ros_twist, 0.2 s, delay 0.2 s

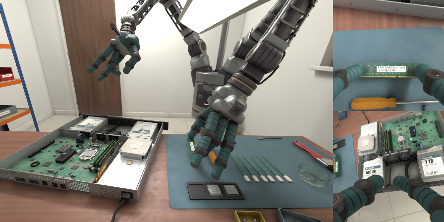R 846 -95 278, 50 53 -68, 49 -82 -28, 16, tips 0 -23 232, 37 163 208, 0 21 234, -37 165 206. L 810 328 57, 35 -36 -87, -74 -68 -2, 97, tips 0 65 232, 37 -146 221, 0 -60 234, -37 -146 221. Camera 1247 565 358, -70 -62 -36, -68 73 4

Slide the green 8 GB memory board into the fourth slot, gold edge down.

right_twist: {linear: {x: -0.022, y: 0.034, z: -0.001}, angular: {x: 0.00, y: 0.00, z: 0.00}}
right_gripper: {position: 0.015}
right_thumb: {thumb_x: 0.000, thumb_y: 0.000, thumb_z: 0.000}
right_index: {index_x: 0.000, index_y: 0.000, index_z: 0.000}
right_middle: {middle_x: 0.000, middle_y: 0.000, middle_z: 0.000}
right_ring: {ring_x: 0.000, ring_y: 0.000, ring_z: 0.000}
left_twist: {linear: {x: -0.162, y: -0.134, z: 0.055}, angular: {x: -0.16, y: -0.14, z: -0.01}}
left_gripper: {position: 0.082}
left_thumb: {thumb_x: 0.000, thumb_y: 0.000, thumb_z: 0.000}
left_index: {index_x: 0.000, index_y: 0.000, index_z: 0.000}
left_middle: {middle_x: 0.000, middle_y: 0.000, middle_z: 0.000}
left_ring: {ring_x: 0.000, ring_y: 0.000, ring_z: 0.000}
